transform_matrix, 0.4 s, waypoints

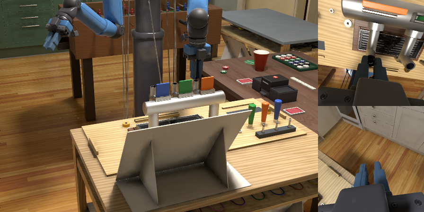R 392 -478 341, 63 -44 -64, -58 -81 0, 16. L 599 87 263, 0 0 -100, 21 -98 0, 14. Base. Camera 2126 -322 838, -90 15 -41, 17 99 1
right matrix: 0.522 -0.580 0.625 0.392 -0.372 -0.815 -0.445 -0.478 0.767 0.000 -0.641 0.341; gripper: 0.016
left matrix: 0.978 0.210 0.002 0.599 0.210 -0.978 0.002 0.087 0.003 -0.001 -1.000 0.263; gripper: 0.014
base: 0.000 0.000 0.000

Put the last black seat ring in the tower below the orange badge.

right matrix: 0.527 -0.573 0.628 0.392 -0.372 -0.820 -0.435 -0.478 0.764 -0.004 -0.645 0.341
left matrix: 0.978 0.210 0.002 0.599 0.210 -0.978 0.002 0.087 0.003 -0.001 -1.000 0.257; gripper: 0.000
